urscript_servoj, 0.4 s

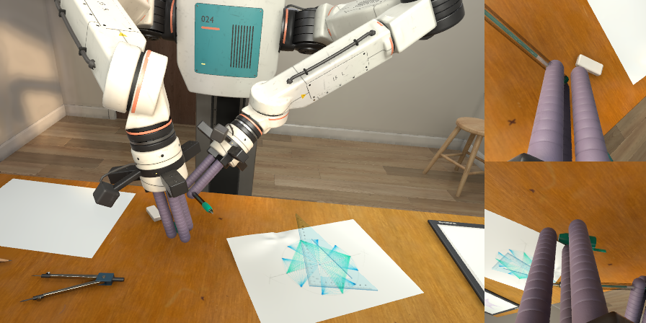R joints 112 10 49 63 120 72 12, 741 -9 93, 2 24 -97, 3 -97 -24, 17. L joints 115 35 48 121 24 26 -68, 593 -21 72, 49 -59 -64, -35 -80 48, 11. Torso joints 619. Camera 1175 85 463, -88 -1 -47, -5 100 7
servoj([1.9517, 0.1670, 0.8506, 1.0938, 2.0893, 1.2583, 0.2055]) # right
rq_move(219) # right
servoj([2.0017, 0.6188, 0.8384, 2.1196, 0.4110, 0.4536, -1.1824]) # left
rq_move(231) # left
set_torso([0.619])

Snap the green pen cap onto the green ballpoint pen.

servoj([1.8729, 0.1527, 0.9983, 0.9520, 2.1831, 1.2183, 0.1863]) # right
rq_move(254) # right
servoj([2.0027, 0.6029, 0.8416, 2.1090, 0.4221, 0.4448, -1.1792]) # left
rq_move(255) # left
